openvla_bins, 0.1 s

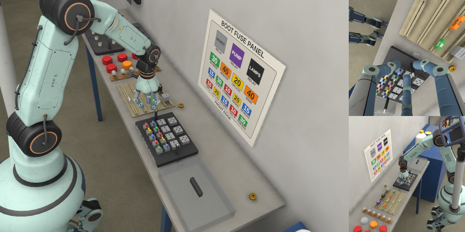R -113 -50 1157, -6 72 69, 90 -26 35, 30, tips 0 -23 147, 20 12 147, -20 12 147. Base. Camera 1753, 7 -72 -69

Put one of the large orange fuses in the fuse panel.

128 116 141 128 128 128 55 128 128 128 128 128 128 128 128 128 128 128 128
